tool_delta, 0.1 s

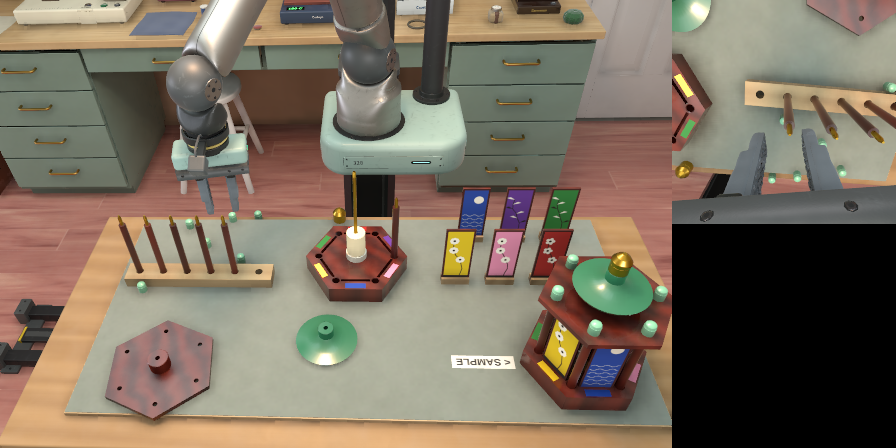R -215 623 738, 0 100 0, -99 0 -13, 30. Camera 820, -3 67 74, 100 4 0

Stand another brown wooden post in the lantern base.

R497505506500500500500
